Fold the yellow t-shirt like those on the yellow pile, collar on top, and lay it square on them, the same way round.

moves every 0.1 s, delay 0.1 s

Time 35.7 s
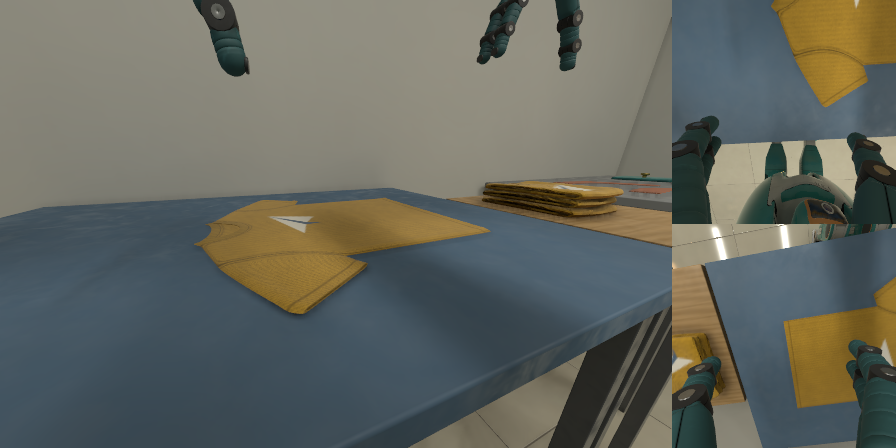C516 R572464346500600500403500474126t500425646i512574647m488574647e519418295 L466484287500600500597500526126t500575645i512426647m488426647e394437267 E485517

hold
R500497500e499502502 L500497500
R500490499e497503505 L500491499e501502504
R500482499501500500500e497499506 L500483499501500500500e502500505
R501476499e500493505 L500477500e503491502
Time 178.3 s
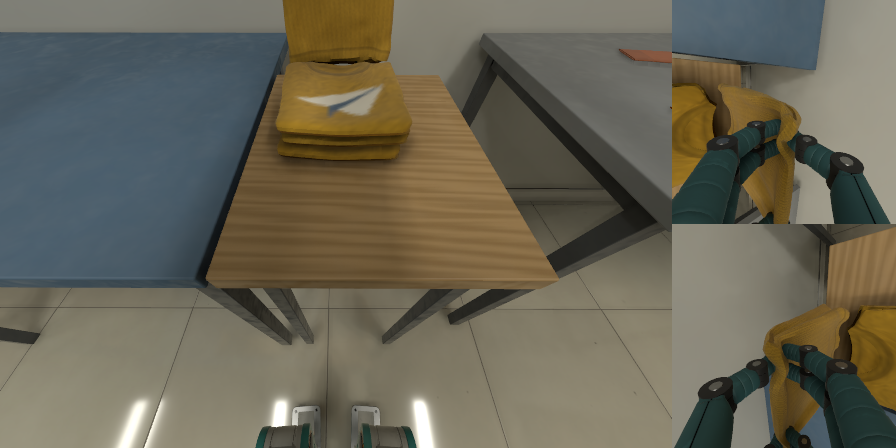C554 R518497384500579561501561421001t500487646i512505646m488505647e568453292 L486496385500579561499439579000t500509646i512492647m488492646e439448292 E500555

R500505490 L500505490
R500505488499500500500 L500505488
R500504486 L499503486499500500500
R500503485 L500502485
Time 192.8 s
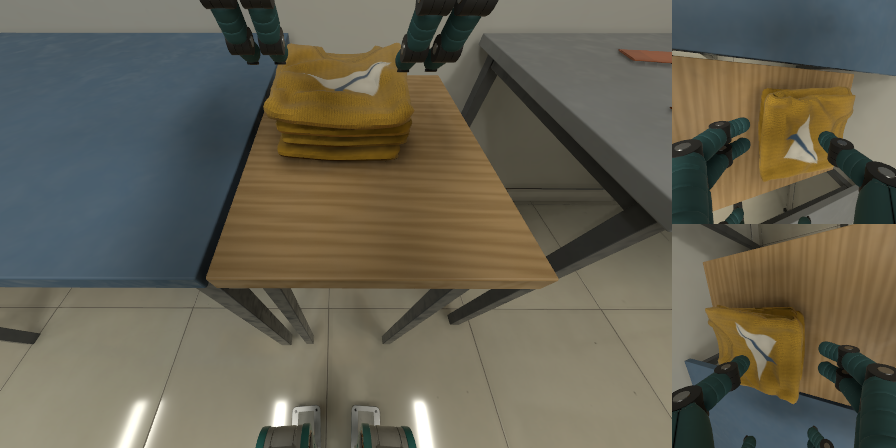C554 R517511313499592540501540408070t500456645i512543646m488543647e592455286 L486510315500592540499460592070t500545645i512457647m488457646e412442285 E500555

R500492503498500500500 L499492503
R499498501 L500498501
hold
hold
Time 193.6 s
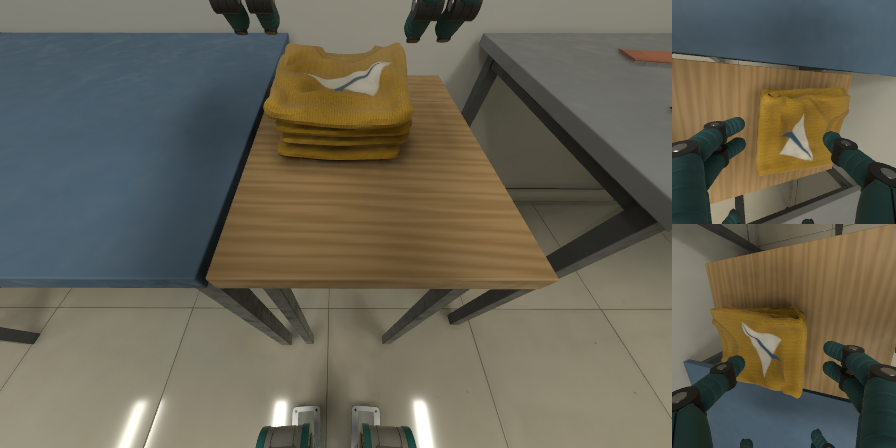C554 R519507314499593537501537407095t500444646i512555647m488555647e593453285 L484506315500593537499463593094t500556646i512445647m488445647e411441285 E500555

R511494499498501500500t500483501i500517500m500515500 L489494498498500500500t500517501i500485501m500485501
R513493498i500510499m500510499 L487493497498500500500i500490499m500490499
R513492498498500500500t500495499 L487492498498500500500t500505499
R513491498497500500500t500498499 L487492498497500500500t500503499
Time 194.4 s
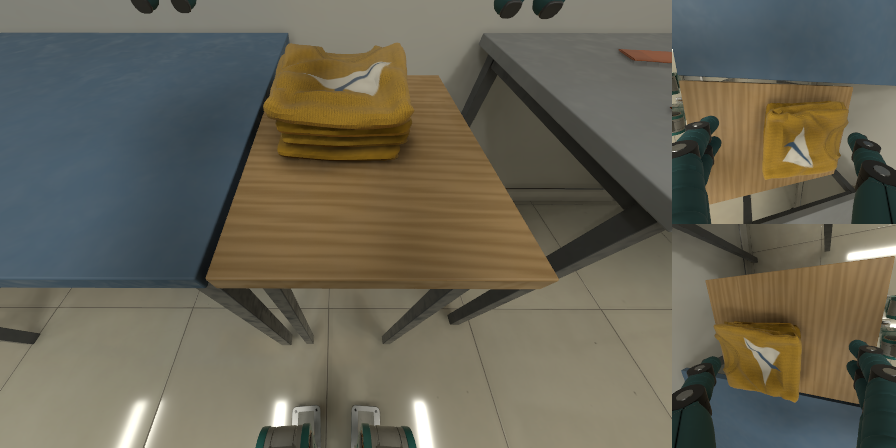C554 R530500312499595531500531405126t500425645i512574646m488574646e604449279 L473499313500595531500469595126t500576645i512426647m488426646e400438278 E500555

R514491498497501500500 L487492497497500501500
R514492499498501500500 L487492498498500501500
R514492499498500499500e509491492 L486492498498500500500
R513492498497500499500 L486492498497500500500
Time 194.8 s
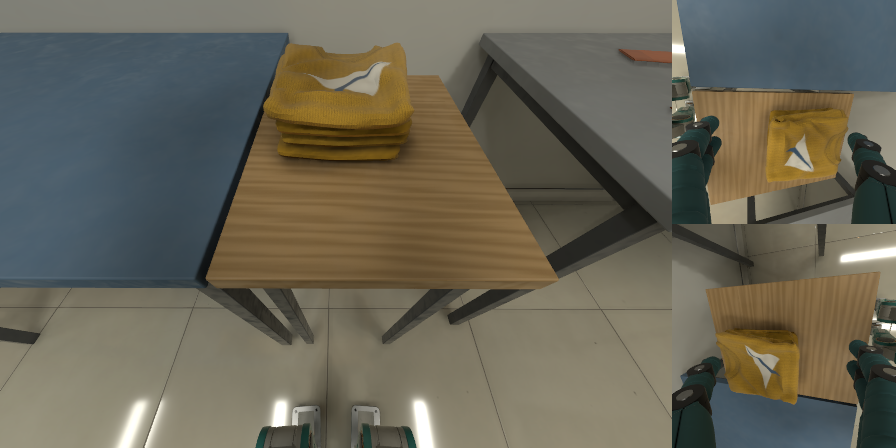C554 R536496311500596527500527404126t500425645i512574646m488574646e608446276 L467496312500596527500473596126t500576645i512426647m488426647e395436275 E500555

R513491498497500500500 L486492498497500500500
R514491498498500500500 L487492498498500500500e491493490
R514492498498501500500 L487492498498500500500
R513492498498501500500 L487492498498500500500
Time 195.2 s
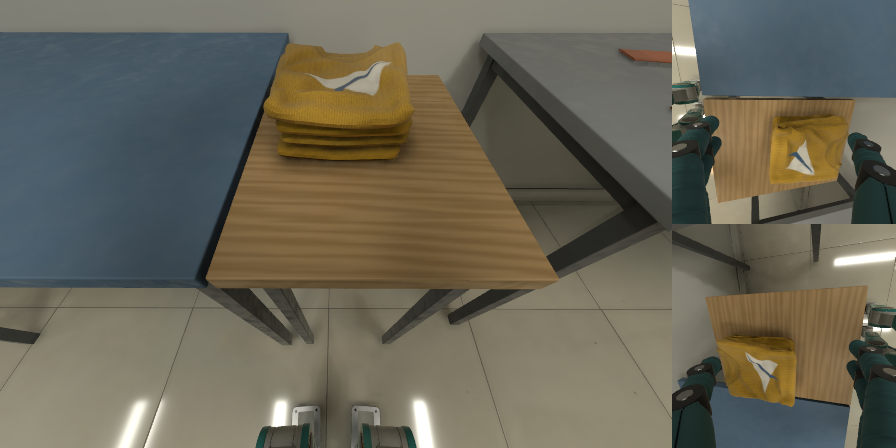C554 R542492310500597524499524403126t500425645i512574646m488574646e612444272 L461492311500597524500476597126t500576645i512426647m488426647e391434270 E500555

R511494499498500500500 L489494498498500500500
R509495499498500500500 L491495498498501500500
R506496499 L494497499
R504497500 L496498500
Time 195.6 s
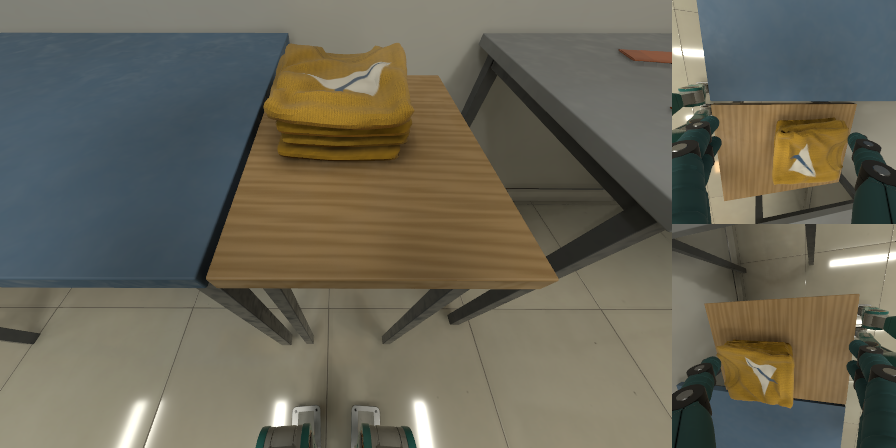C554 R546490310500598521499521402126t500425645i512574646m488574646e615443269 L457490310501598521501479598126t500576645i512426647m488426647e388434268 E500555

R502499500 L498499500
hold
hold
hold
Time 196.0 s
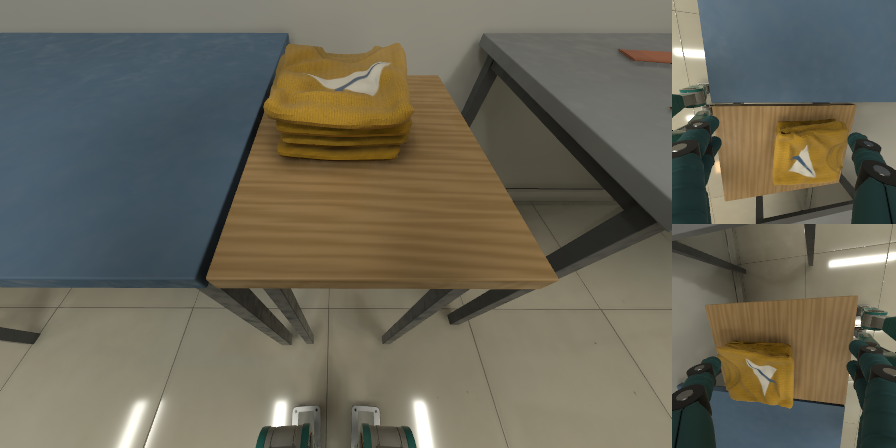C554 R547490310500598521499521402126t500425645i512574646m488574646e615443269 L457490310500598521501479598126t500576645i512426647m488426647e388434267 E500555

hold
hold
hold
hold
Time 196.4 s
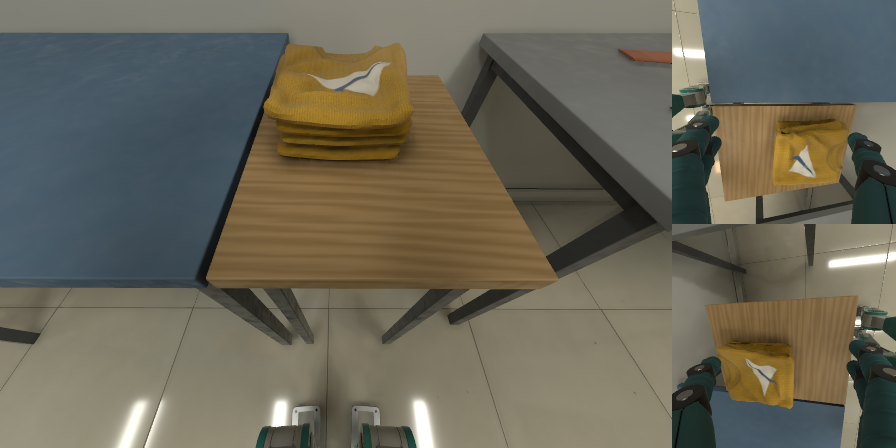C554 R547490310500598521499521402126t500425645i512574646m488574646e615443269 L457490310500598521501479598126t500576645i512426647m488426647e388433267 E500555

hold
hold
hold
hold
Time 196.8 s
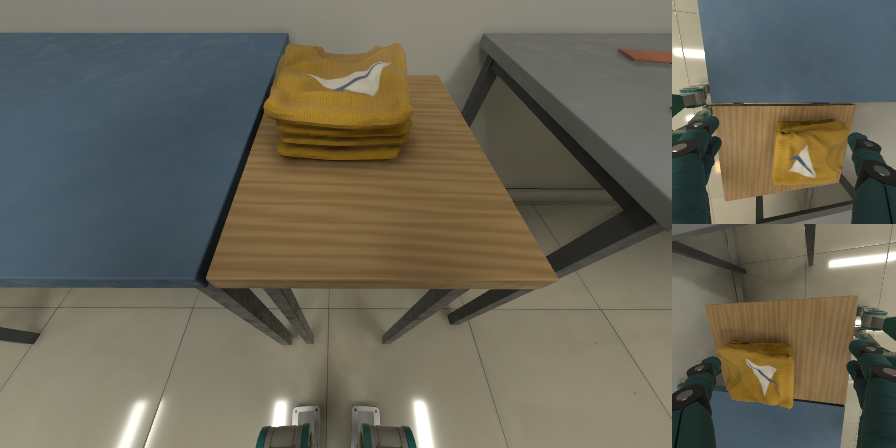C554 R547490310500598521499521402126t500425645i512574646m488574646e615443269 L457490310500598521501479598126t500576645i512426647m488426647e388433267 E500555

done
